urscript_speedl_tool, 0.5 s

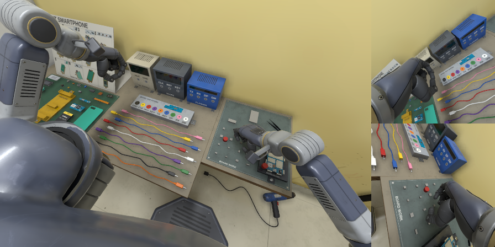R 215 528 257, -1 100 3, -37 -3 93, 14, tips 18 27 106, 17 68 108, 7 43 74, -10 40 66, -21 39 59. L -229 330 408, 0 100 0, -38 0 -93, 0, tips 18 -41 104, 21 -52 106, 7 -46 60, -10 -43 54, -22 -43 49. Base. Camera 566, 0 83 56, 100 0 0

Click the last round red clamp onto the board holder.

speedl(in_tool([0.048, 0.099, 0.021, 0.02, -0.01, 0.80]), a=5) # right
rq_move(219) # right
set_thumb([0.000, 0.000, 0.000]) # right
set_index([0.000, 0.000, 0.000]) # right
set_middle([0.000, 0.000, 0.000]) # right
set_ring([0.000, 0.000, 0.000]) # right
set_little([0.000, 0.000, 0.000]) # right
speedl(in_tool([-0.002, 0.000, 0.001, 0.00, 0.00, 0.00]), a=5) # left
rq_move(255) # left
set_thumb([0.008, -0.048, -0.036]) # left
set_index([0.009, 0.043, -0.036]) # left
set_middle([0.000, 0.002, 0.012]) # left
set_ring([0.000, 0.005, 0.009]) # left
set_little([0.001, 0.004, 0.008]) # left
set_base([0.000, 0.000, 0.000])
